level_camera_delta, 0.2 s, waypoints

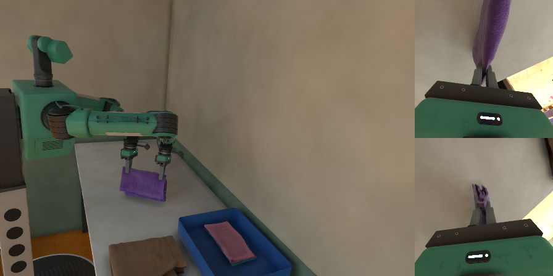R -167 729 1426, -5 96 -26, -18 -27 -95, 10. L -353 727 1466, -3 99 -13, -20 -14 -97, 10. Base. Camera 889, 3 32 95, 99 -11 0

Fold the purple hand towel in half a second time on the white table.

R500500500500500500496 L499500500500500500495 B500500500
